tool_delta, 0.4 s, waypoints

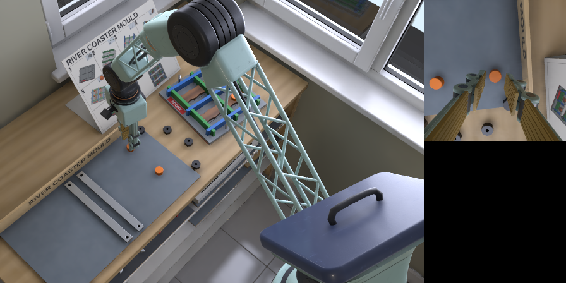R -151 1420 946, 1 100 0, -56 0 83, 39. Camera 2289, 8 83 56, 100 -9 0

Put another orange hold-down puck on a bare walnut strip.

R499500534500501500500
